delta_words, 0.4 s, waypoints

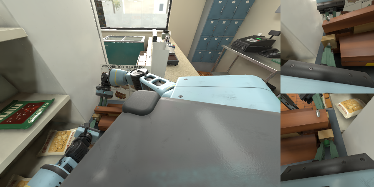R -279 527 458, -20 76 -62, -98 -17 10, 16. L -298 535 327, -14 37 92, 86 50 -7, 0. Base. Head -62 41. Camera 1421, 0 66 75, 100 0 0

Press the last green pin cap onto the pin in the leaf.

R left 2 near 11 tipnear 1 ccw 1 close 16 L right 4 up 3 away 10 cw 1 B500500500
